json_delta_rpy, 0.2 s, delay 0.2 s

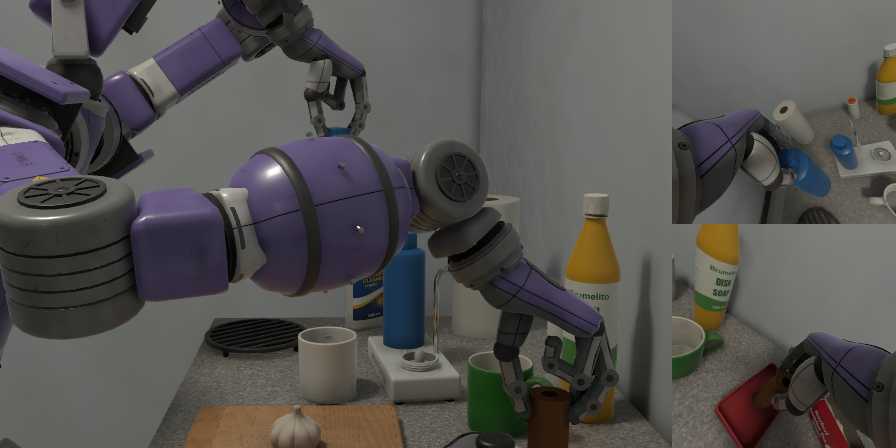R 593 -361 94, 0 0 -100, 100 -9 0, 26, tips 15 25 124, 24 67 125, 6 67 125, -10 43 56. L 435 69 311, -1 0 -100, -91 -42 1, 24, tips 16 -26 124, 24 -66 126, 6 -65 125, -10 -43 55. Base. Camera 365 -1027 371, 6 98 -17, 100 -6 -1

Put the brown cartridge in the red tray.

{"right": {"position": {"x": -0.9, "y": 0.1, "z": -8.4}, "grip": 0.13, "thumb": {"thumb_x": -2.8, "thumb_y": -25.3, "thumb_z": 9.5}, "index": {"index_x": 2.1, "index_y": 12.0, "index_z": 4.2}, "middle": {"middle_x": 0.1, "middle_y": 12.9, "middle_z": 6.0}}, "left": {"grip": 0.10}}
